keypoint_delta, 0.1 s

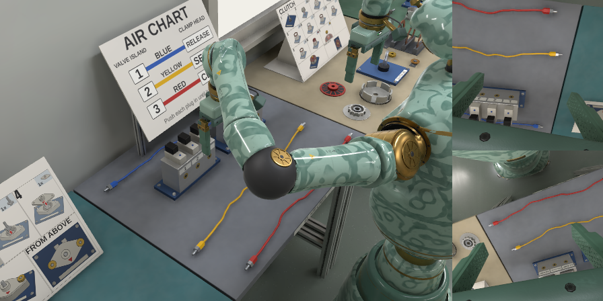R 349 647 1061, 0 100 0, -70 0 -71, 110. L -5 715 865, 0 100 0, -70 0 -71, 110. Base. Camera 1043, 0 66 75, 100 0 0

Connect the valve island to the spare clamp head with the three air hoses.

R499500500 L500500500 B499499504
